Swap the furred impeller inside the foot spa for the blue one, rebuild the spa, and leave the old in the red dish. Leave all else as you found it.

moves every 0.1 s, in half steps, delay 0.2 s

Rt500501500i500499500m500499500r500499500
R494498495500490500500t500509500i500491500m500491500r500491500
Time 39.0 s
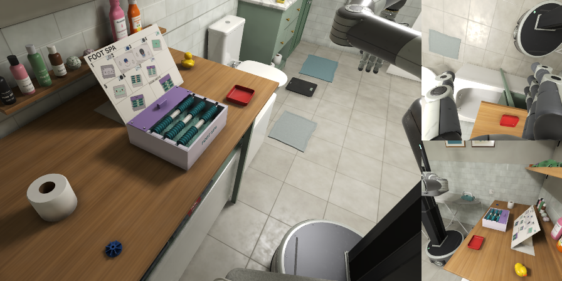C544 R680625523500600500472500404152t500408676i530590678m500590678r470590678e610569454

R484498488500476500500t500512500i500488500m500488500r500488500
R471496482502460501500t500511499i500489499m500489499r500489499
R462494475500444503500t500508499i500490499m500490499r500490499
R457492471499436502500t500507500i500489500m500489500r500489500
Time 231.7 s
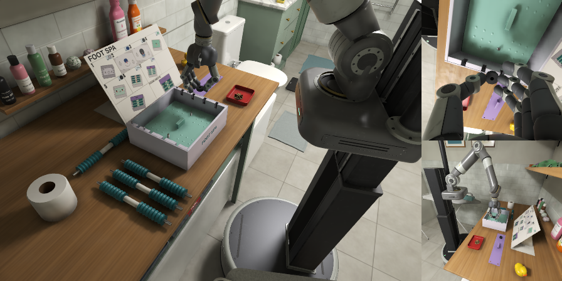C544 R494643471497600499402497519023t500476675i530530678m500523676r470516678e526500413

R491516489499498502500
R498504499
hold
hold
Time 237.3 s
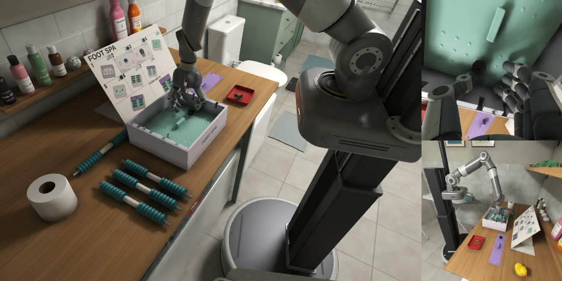C544 R485665471495600501401495516053t500456678i530530678m500532678r470516678e515515421

R506500475
R502500474t500507499
R494500474t500511498
R489500477t500514497
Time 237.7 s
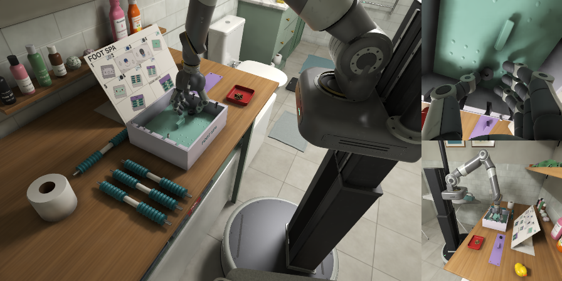C544 R487665467495600501401495516044t500465677i530530678m500532678r470516678e516513419

R484500478t500516496
R477498481t500516496
R471498489t500515495
R468500499t500510496
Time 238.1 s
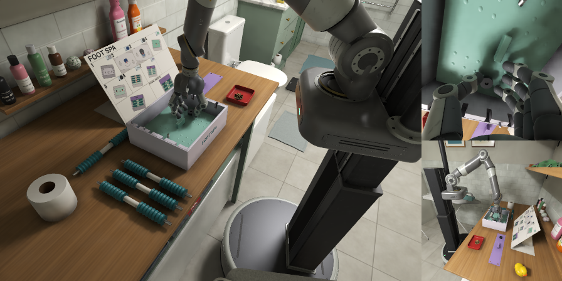C544 R485665461495600500401495516037t500472676i530530678m500532678r470516678e515513415

R471500509t500501499
R475500514t500490502
R480500517t500488503e491514499
R485500521
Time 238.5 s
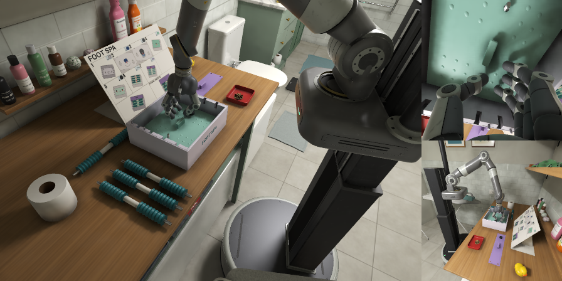C544 R478665462495600501401495516030t500479673i530530678m500532678r470516678e513515413

R492500524t500492503
R499500529t500490504
R506502529t500489504
R514502528t500487503
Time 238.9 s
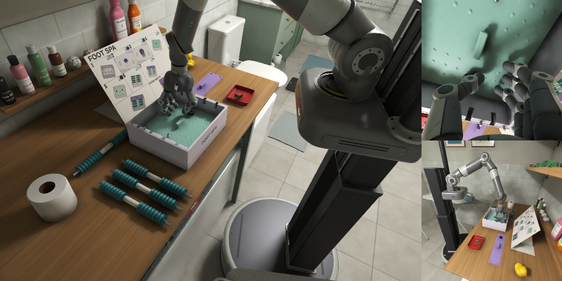C544 R476665466495600500401495516037t500472675i530530678m500532678r470516678e512517414

R522504524t500486503
R527504517t500486502
R532504511t500486501
R533504499t500489500
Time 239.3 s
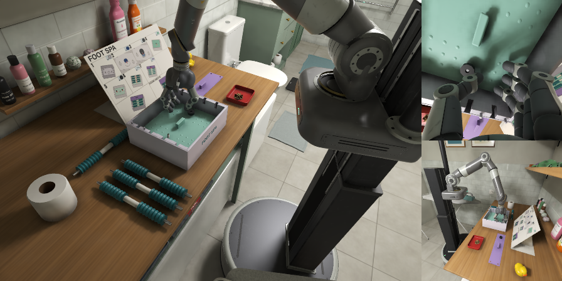C544 R478664473495600501401495516041t500469677i530530678m500532678r470516678e513518419

R530502490t500494498
R525500486t500504497
R520500483t500513497
R515500479t500511499
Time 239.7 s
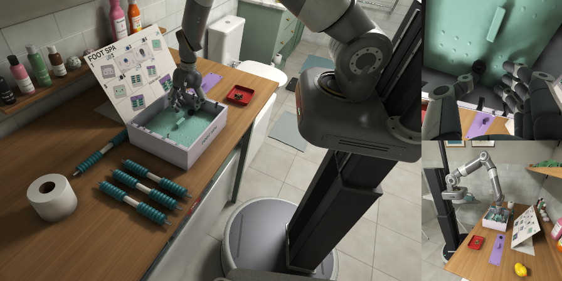C544 R484665471495600501401495516049t500460676i530530678m500532678r470516678e515515421

R508500476t500507501
R500500473t500507502
R494502471t500508502
R487502473t500509501
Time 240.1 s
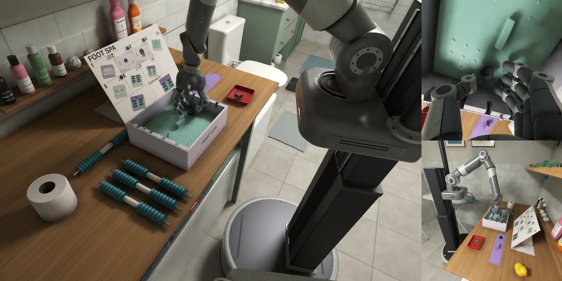C544 R487665468495600501401495516042t500467676i530530678m500532678r470516678e516513420

R482500477t500510499e493504475
R476500482t500510496
R471500489t500505497
R470500498t500500497
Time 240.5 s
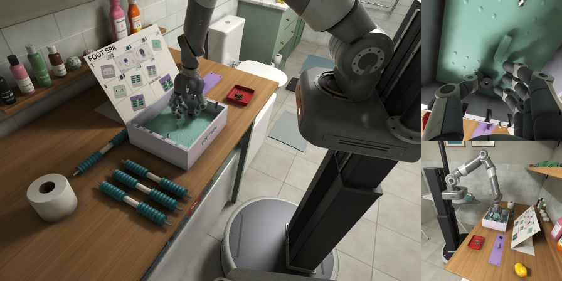C544 R484665461495600500401495516039t500470678i530530678m500532678r470516678e515513414

R470500508t500496497
R472498514t500495497
R480498520t500495498
R486500527
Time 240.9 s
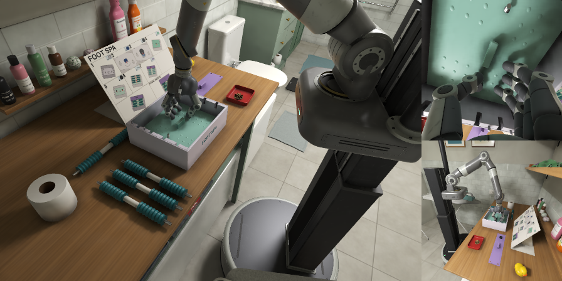C544 R479665461495600500401495516040t500469675i530530678m500532678r470516678e513515413

R494500532t500497502
R501500536t500500504
R508500533t500505503
R514502528t500505503
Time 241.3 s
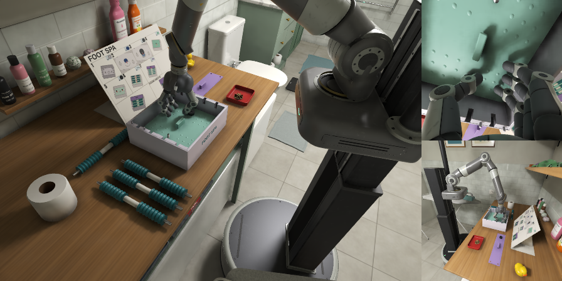C544 R475665466495600500401495516039t500470673i530530678m500532678r470516678e512517414

R518504523t500502503
R520502520t500496503
R523500512t500489503
R526500504t500487501
